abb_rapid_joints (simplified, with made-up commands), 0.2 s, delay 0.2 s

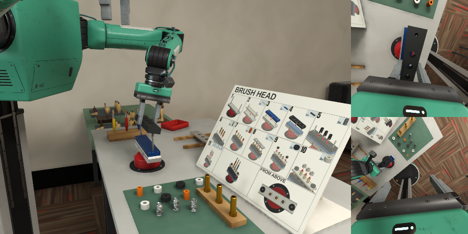R joints 98 38 -59 123 -63 115 -87, 396 -153 453, 0 0 -100, 0 -100 0, 110. L joints 86 33 -101 121 92 -75 26, 403 63 151, -19 -11 -98, -85 -47 22, 40. Torso joints 686. Base. Camera 632 -796 381, -15 96 -24, 99 15 -1
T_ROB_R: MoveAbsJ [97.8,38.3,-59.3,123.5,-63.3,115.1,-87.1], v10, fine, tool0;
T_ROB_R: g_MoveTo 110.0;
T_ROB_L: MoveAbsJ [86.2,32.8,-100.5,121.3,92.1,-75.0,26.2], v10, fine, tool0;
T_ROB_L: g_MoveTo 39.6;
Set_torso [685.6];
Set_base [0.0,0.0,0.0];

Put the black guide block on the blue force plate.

T_ROB_R: MoveAbsJ [97.8,38.3,-59.2,123.5,-63.3,115.1,-87.0], v10, fine, tool0;
T_ROB_L: MoveAbsJ [86.7,31.8,-101.4,122.9,88.8,-75.3,29.3], v40, fine, tool0;
T_ROB_L: g_MoveTo 29.6;
Set_base [0.1,-0.1,0.0];
